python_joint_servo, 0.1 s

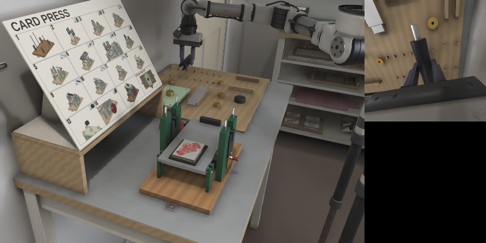R joints 56 91 -87 75 -91 93 -74, 824 -195 81, 0 -1 -100, 100 5 0, 32. Torso joints 618. Base. Camera 357 1095 550, 30 -82 -48, -93 -37 4
arm.servo_j([0.970, 1.582, -1.515, 1.302, -1.582, 1.628, -1.294])
arm.gripper.move(0.032)
torso.move(0.618)
base.move(0.000, 0.000, 0.000)

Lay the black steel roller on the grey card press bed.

arm.servo_j([0.959, 1.594, -1.481, 1.436, -1.565, 1.664, -1.276])
arm.gripper.move(0.018)
torso.move(0.616)
